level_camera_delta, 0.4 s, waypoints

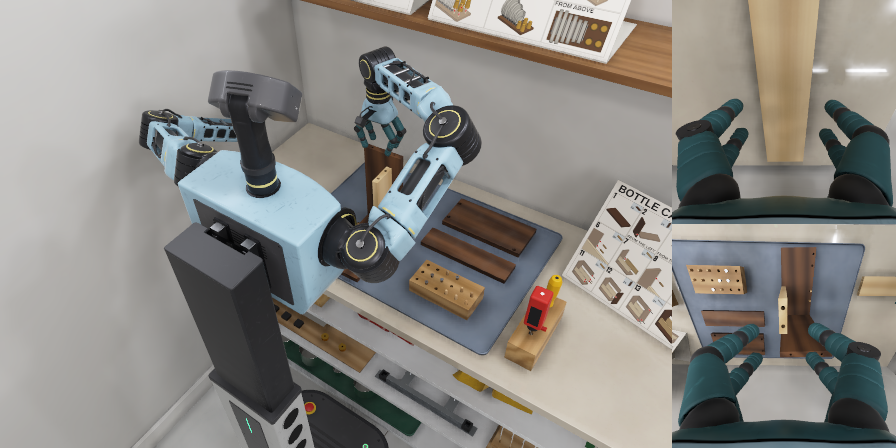R 41 897 1178, 0 100 0, -81 0 59, 50, tips 18 -33 131, 19 33 131, -19 34 131, -19 -33 131. L -341 1227 1421, 0 100 0, -61 0 -79, 85, tips 18 50 131, 19 -51 131, -19 -50 131, -19 50 131. Base. Camera 1291, -6 71 71, 100 8 0

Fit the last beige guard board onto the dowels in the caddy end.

R500500500500500500501t500500500i500500500m500500500r500500500 L498550500501498500501t500500500i500500500m500500500r500500500 B500500500
